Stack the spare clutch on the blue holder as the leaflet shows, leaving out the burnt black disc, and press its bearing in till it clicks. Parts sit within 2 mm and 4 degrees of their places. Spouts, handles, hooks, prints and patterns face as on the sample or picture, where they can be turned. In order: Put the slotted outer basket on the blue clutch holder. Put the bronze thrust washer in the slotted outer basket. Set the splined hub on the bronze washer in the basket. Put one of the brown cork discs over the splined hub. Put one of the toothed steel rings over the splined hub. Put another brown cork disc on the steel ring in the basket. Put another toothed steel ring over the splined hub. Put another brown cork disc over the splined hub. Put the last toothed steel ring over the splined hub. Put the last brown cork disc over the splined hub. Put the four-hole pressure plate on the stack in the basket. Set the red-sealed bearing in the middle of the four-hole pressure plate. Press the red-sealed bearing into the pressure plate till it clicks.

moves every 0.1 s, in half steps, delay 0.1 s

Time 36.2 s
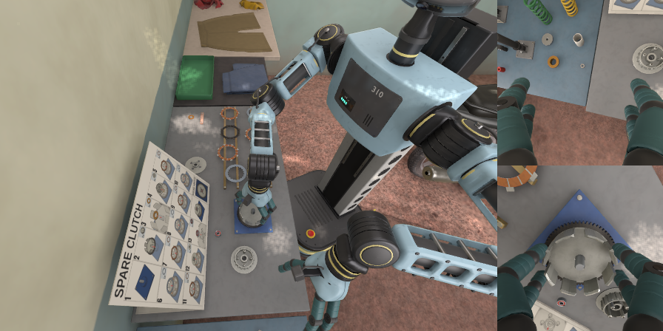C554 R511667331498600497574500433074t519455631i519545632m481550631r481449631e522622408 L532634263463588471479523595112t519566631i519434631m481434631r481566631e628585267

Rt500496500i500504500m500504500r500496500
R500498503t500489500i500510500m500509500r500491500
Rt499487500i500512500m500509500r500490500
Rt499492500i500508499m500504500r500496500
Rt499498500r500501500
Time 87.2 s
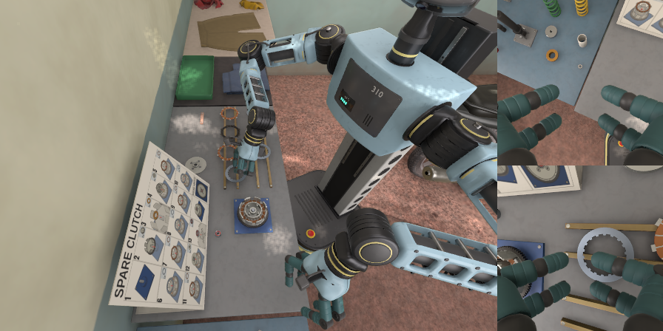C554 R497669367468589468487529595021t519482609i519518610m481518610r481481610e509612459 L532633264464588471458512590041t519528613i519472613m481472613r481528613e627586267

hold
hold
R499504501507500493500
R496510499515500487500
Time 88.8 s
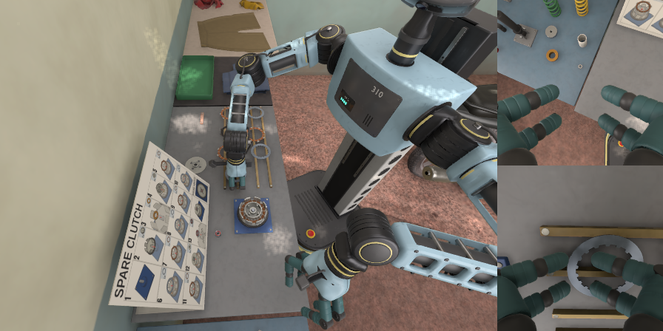C554 R495681365500600500492500600021t519482609i519518610m481518610r481481610e507614440 L532633264464588471458512590041t519528613i519472613m481472613r481528613e627586267

Rt500505500i500495500m500495500r500505500
hold
Rt500505500i500495500m500495500r500505500
Rt500505500i500495500m500495500r500505500
Rt500505500i500495500m500495500r500505500
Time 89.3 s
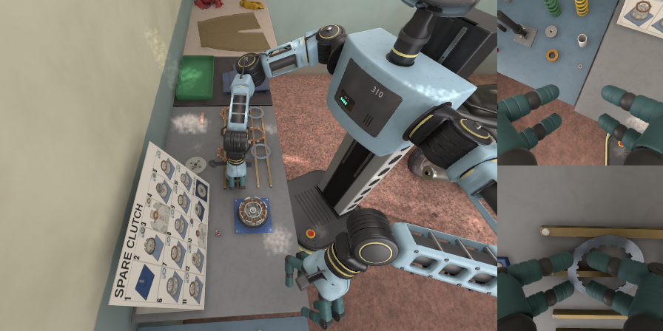C554 R495681365500600500492500600010t519487609i519514609m481513609r481486610e507614440 L532633264464588471458512590041t519528613i519472613m481472613r481528613e627586267

Rt500505500i500495500m500495500r500505500
Rt500506499i500494499m500494499r500500499
Rt500506499
Rt500507498i500493498m500493498
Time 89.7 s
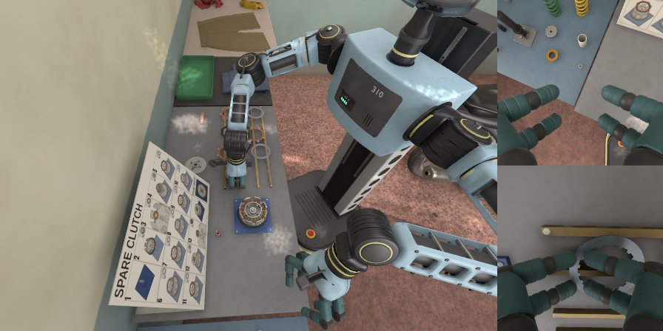C554 R495680365500600500492500600007t519489611i519512611m481511611r481488611e507614440 L532633264464588471458512590041t519528613i519472613m481472613r481528613e627586267

Ri500492498
Rt500505496i500494495m500494495r500505497
Rt500508493i500489491m500490492r500509495
Rt500510491i500487488m500487489r500511493
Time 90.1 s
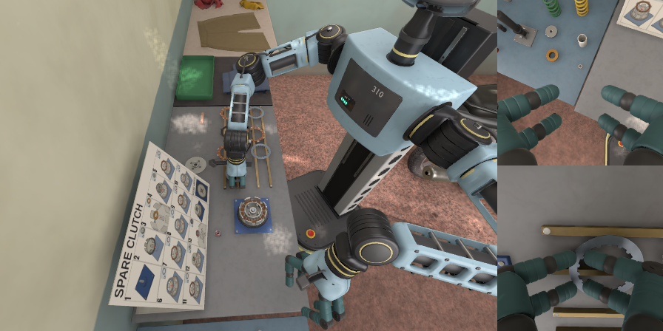C554 R495680365500600500492500600007t519489612i519512612m481510611r481490608e507614440 L532633264464588471458512590041t519528613i519472613m481472613r481528613e627586267

Rt500510492i500487490m500489491r500508495
Rm500491494r500504498
hold
hold
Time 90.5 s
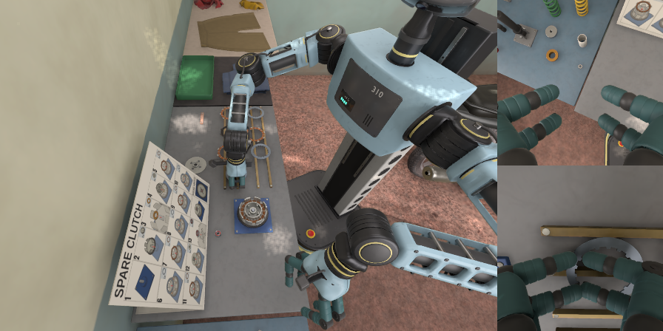C554 R495680365500600500492500600005t519490610i519510610m481506608r481495605e507614440 L532633264464588471458512590041t519528613i519472613m481472613r481528613e627586267

R500494503
R500486503
R501480501
R501478501
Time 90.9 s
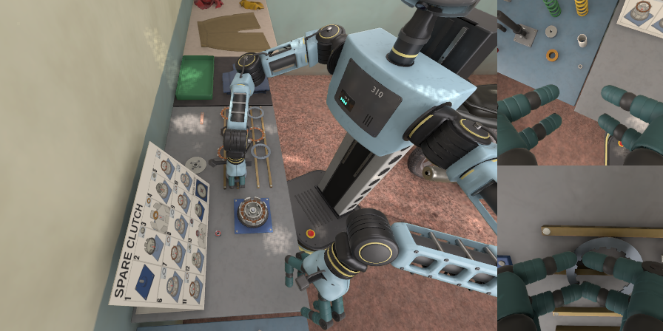C554 R495679365500600500492500600005t519489610i519510610m481506608r481495606e507613440 L532633264464588471458512590041t519528613i519472613m481472613r481528613e627586267

R501484501
hold
hold
hold
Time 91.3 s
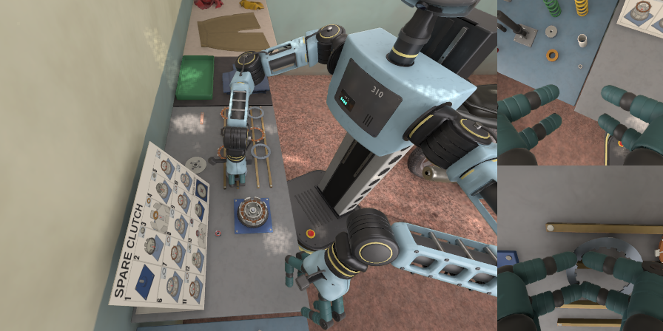C554 R495677365500600500492500600005t519489610i519510610m481506608r481495606e507612440 L532633264464588471458512590041t519528613i519472613m481472613r481528613e627586267

R501482501
R503464494500504500500
R509444476500512500500
R515438454497522500500
R519448431497532500500
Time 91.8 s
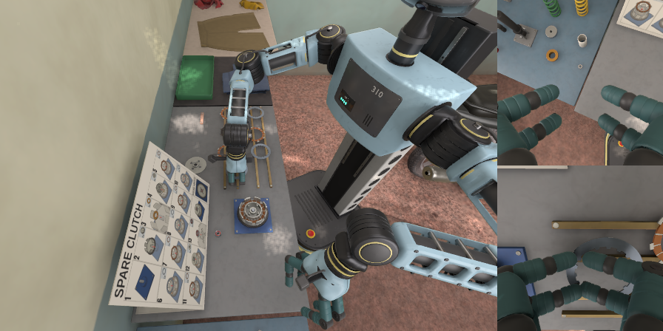C554 R495671364500600500495500600005t519489610i519510610m481506608r481495606e506610439 L532633264464588471458512590041t519528613i519472613m481472613r481528613e627586267

R522462420496538502500
R526472412496542502500
R526476412494542503500
R526478412494542503500
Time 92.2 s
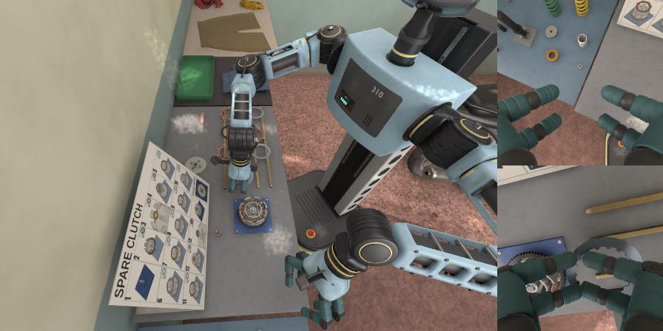C554 R499664350499600498517502599005t519489610i519510610m481506608r481495606e507608427 L532633264464588471458512590041t519528613i519472613m481472613r481528613e627586267

R524482414494540503500
R523494421496538502500
R521506430496534502500
R517520445494526503500
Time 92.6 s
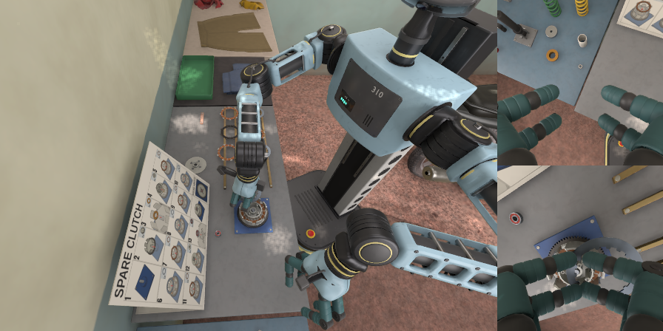C554 R503661334497600496542504591005t519489610i519510610m481506608r481495606e513607412 L532633264464588471458512590041t519528613i519472613m481472613r481528613e627586267

R511528461494520503500
R508522480
hold
hold
